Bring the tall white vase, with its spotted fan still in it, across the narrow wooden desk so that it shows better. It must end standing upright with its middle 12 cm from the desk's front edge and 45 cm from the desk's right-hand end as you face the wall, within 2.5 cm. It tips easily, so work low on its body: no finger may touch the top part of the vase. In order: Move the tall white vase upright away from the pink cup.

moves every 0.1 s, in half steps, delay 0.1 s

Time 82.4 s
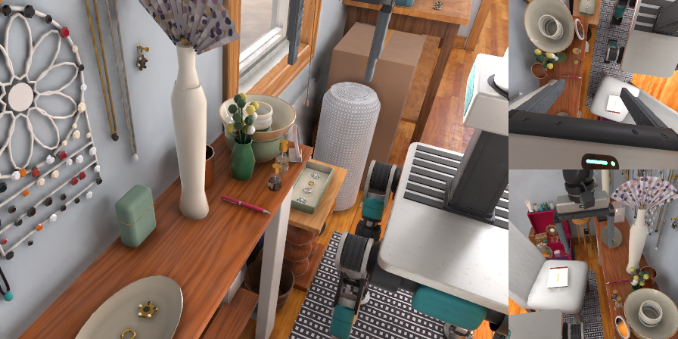C537 R535576424500600500591500459128e612464436

hold
R506502498503498500500
R512508493507494502500
R526518485515488504500
R536528475524480505500
R540538467532474506500
R535542461536470508500
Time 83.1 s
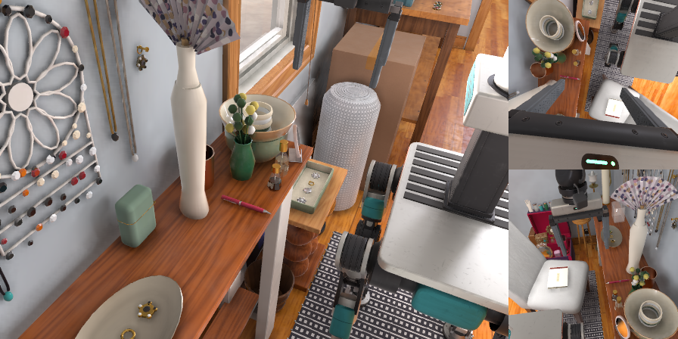C537 R538578423498600506593504464128e614464434

R523548458539470508500
R509550456540468510500
R493552455540468510500
R483550455539468508500
R469550456539468508500
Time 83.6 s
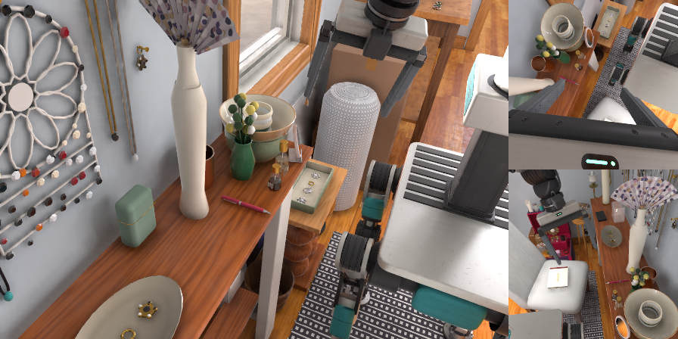C537 R543587414488594531598516487128e612466425

R459550456539468508500
R449552459540468510500
R440552460540468510490
R432550463540468510500
R426548465540466510478
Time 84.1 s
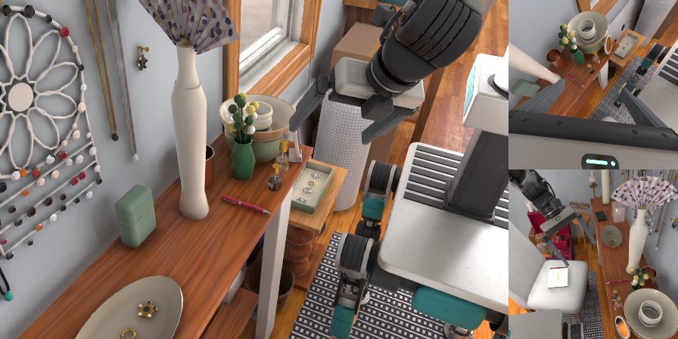C537 R533599405472580553596522517118e601480402

R421546469540466510500
R417544473537466509485
R412542479537468509500
R411540485537468509496
R410538490540466510500
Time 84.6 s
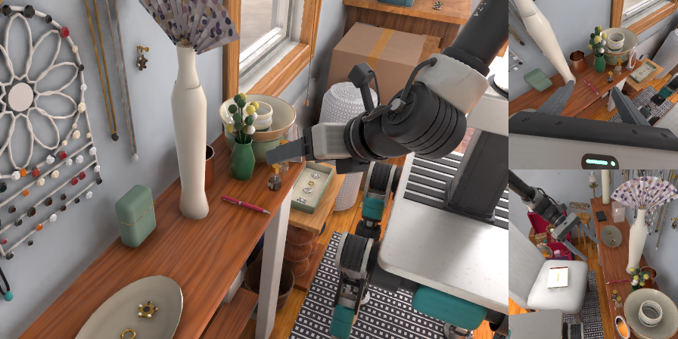C537 R517608399455562564588519543083e594498385

R409536496540466510500
R411532505540466510500
R411528512540466510500
R419524519537468509500
R428518524534470509500
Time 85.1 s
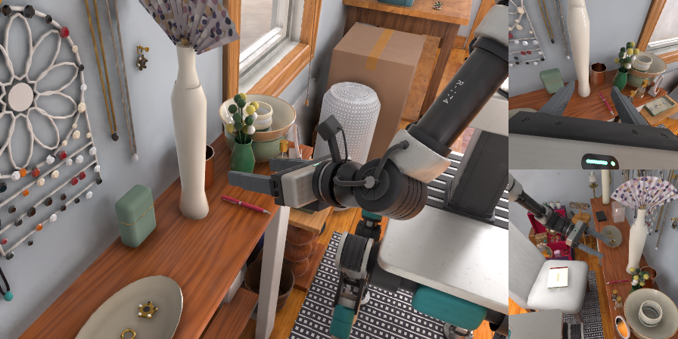C537 R501614399438542567576511564083e591514377

R445514524528476507500
R460508520521482504500
R477504512
hold
R495500504
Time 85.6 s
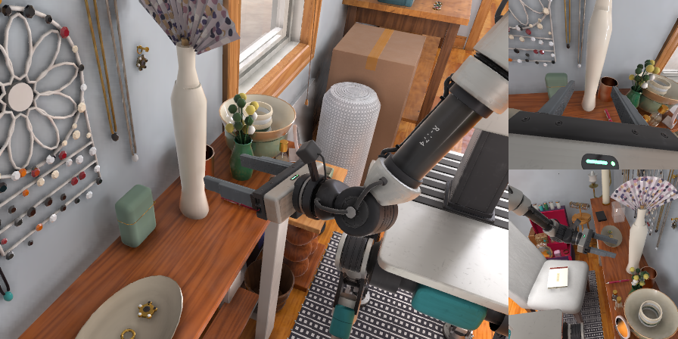C537 R490617403427527562565500576083e590525373

hold
hold
hold
R493504508e490502507
R482506516e483508510
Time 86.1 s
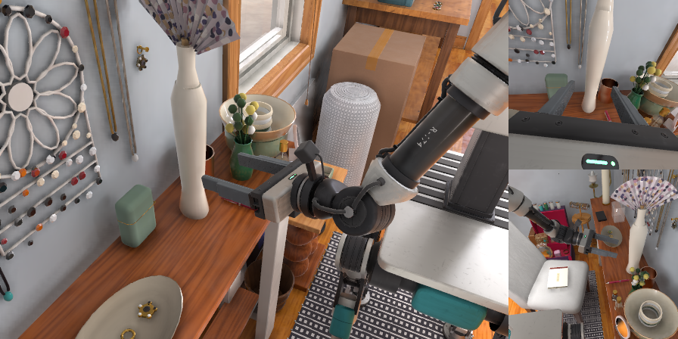C537 R489617403426526562564500577083e589526373

R461512532e472518516
R445516544e464528519
R435520554e459530526
R432522556500498500500e456534528
R432522556
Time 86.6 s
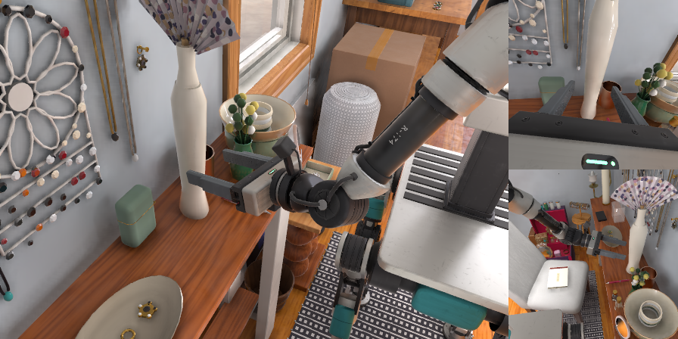C537 R479620412426526562565500576083e582531377

R434520552
R442518546
R453516538500498500492
R466510528
R478508517
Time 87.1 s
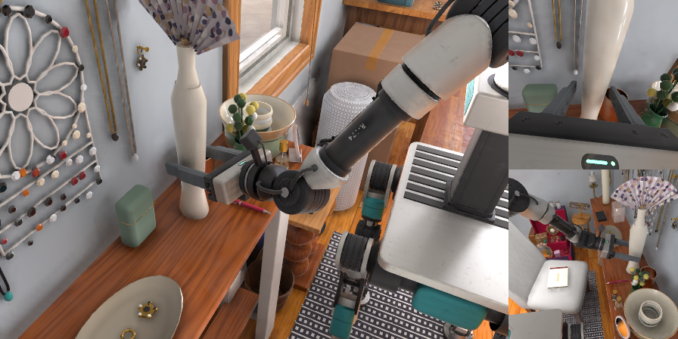C537 R468624420426526562564500577075e576536382

R487504510
hold
hold
R500500500500500500460
R500500500500500500460
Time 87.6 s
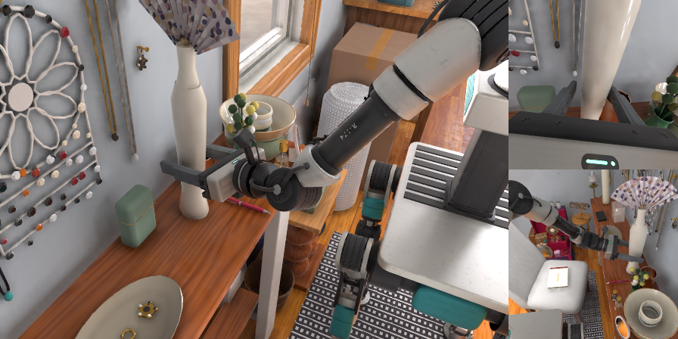C537 R466624422426526562564500577075e574538383

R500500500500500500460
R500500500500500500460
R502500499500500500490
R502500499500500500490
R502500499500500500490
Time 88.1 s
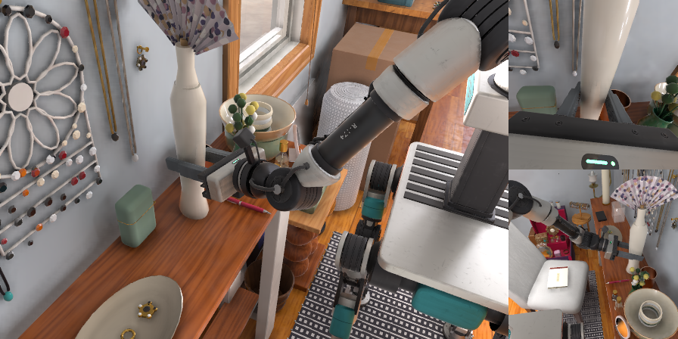C537 R466624422426526562564500577047e575538383

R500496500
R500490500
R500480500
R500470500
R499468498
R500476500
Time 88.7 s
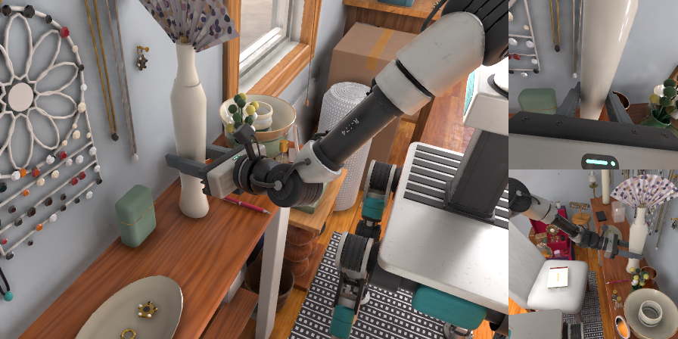C537 R466621422425526562564500577050e575536383

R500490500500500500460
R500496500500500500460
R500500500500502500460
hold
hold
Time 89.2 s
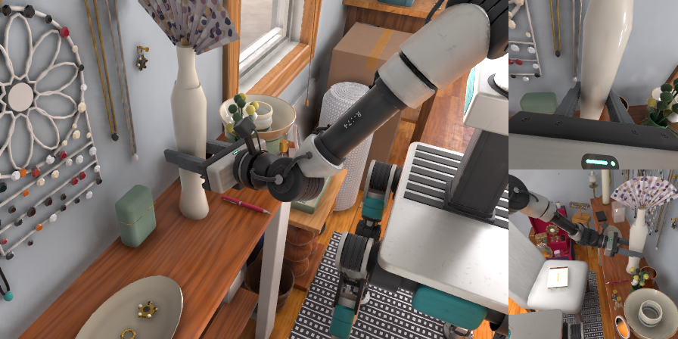C537 R466619422426526562564500577052e575534383

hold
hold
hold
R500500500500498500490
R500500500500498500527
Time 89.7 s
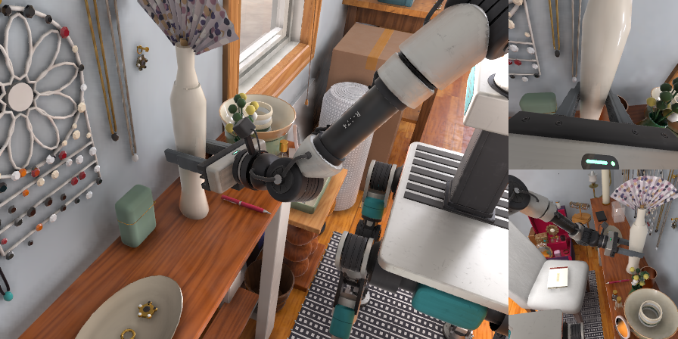C537 R466619422426526562564500577049e575534383

hold
R500500500
hold
R500504500
R500508500
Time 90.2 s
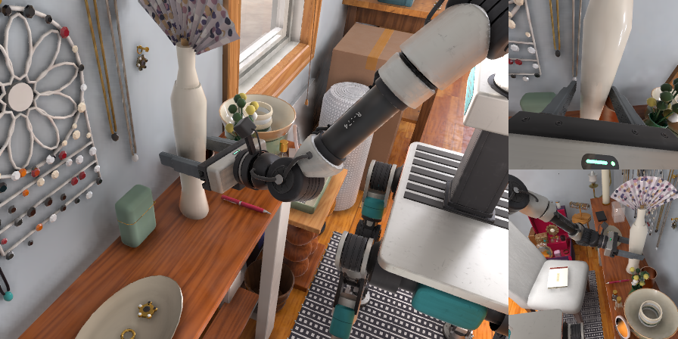C537 R466619422425526561564500577076e576534383

R501514502
R501522502
R501526502
R501524502
R500516500
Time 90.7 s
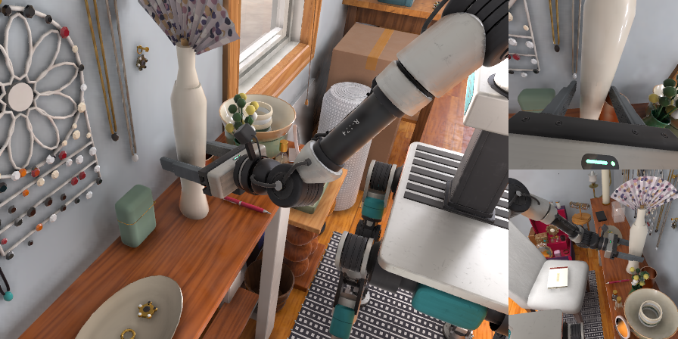C537 R466623422425526562564500577076e575536383

R500508500
hold
hold
R500500500500500500460
R500500500500500500460
R500500500500500500460
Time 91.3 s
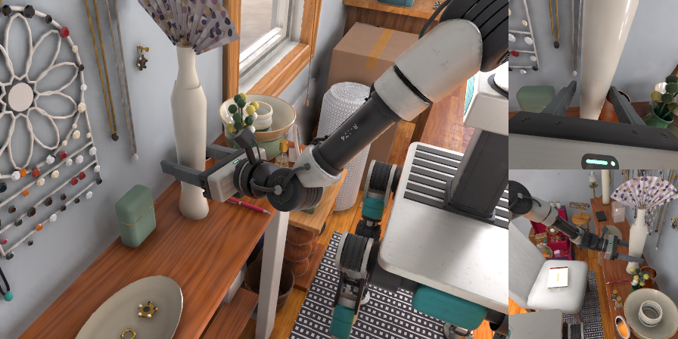C537 R466624422425526561564500577070e575538383

R500500500500500500460
R500500500500500500490
R500500500500500500490
R500498500500500500490
R500494500
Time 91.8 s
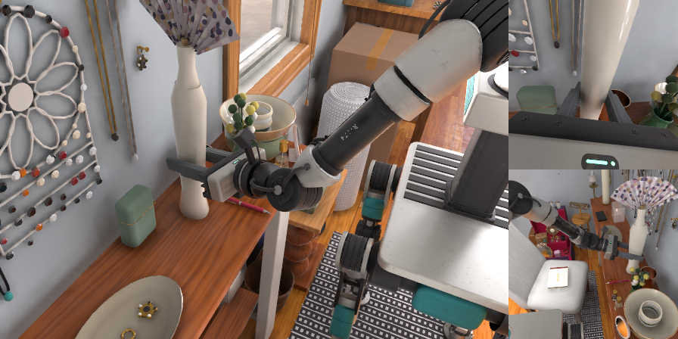C537 R466624422425526562564500577047e575538383

R500486500
R500476500
R500468500
R500470500
R500478500
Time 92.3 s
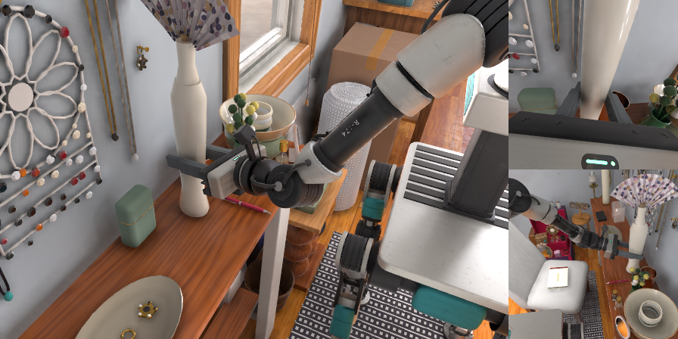C537 R466622422425526561564500577047e575536383

hold
R500490500
hold
hold
hold
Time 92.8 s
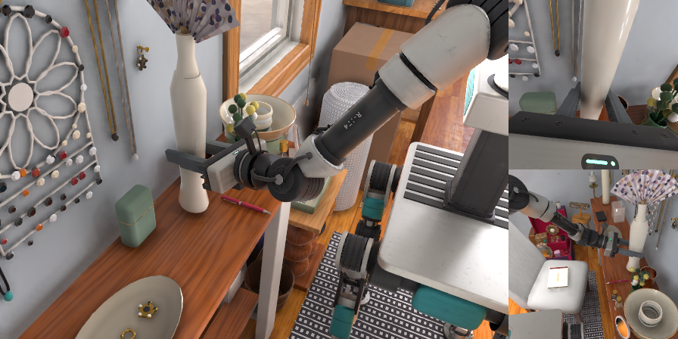C537 R466619422425526562564500577047e576534383

R502498493
R504498485
R506498468
R505498454
R503498438
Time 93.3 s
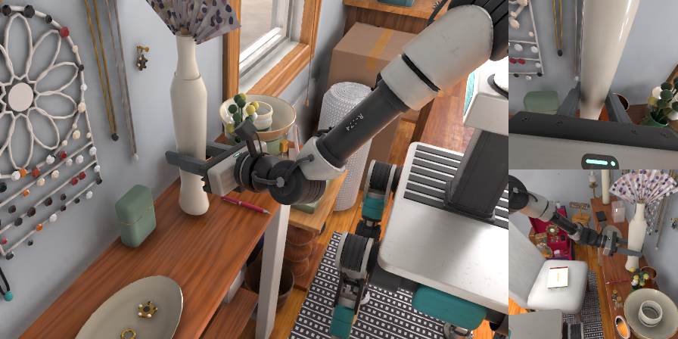C537 R467619418426526562564500577047e576534382

R501498424
R496498418
R491498419
R489506426
R489514436
